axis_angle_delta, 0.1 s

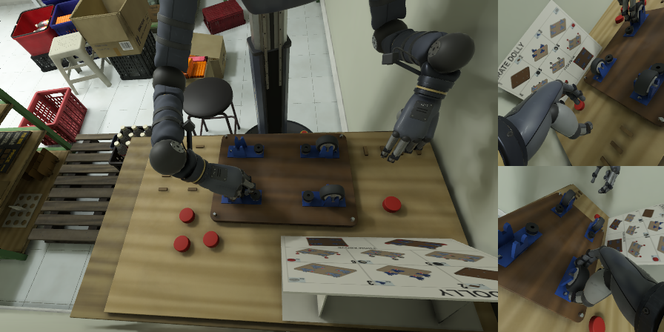R 492 -283 933, -2 1 -100, 30 95 0, 59, tips 14 9 124, 24 83 125, 6 83 125, -10 42 56, -22 42 50. L 527 129 993, 0 0 -100, -73 69 0, 46, tips 16 -16 124, 24 -77 126, 6 -78 126, -10 -40 66, -21 -39 60. Camera 801 -254 1548, -51 4 -86, 25 96 -11

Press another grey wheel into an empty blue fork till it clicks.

right position: -0.1 -0.1 0.5; rotation: 0.00 -0.85 0.52 0.1; gripper: 6.2; thumb: 0.0 -0.2 0.0; index: 0.0 0.2 0.0; middle: 0.0 0.2 0.0; ring: 0.0 -0.1 0.1; little: 0.0 0.0 0.0
left position: -0.1 0.0 0.0; gripper: 4.6; thumb: 0.0 0.0 0.0; index: 0.1 -0.1 -0.1; middle: 0.0 0.0 0.0; ring: 0.0 0.0 0.0; little: 0.0 0.0 0.0
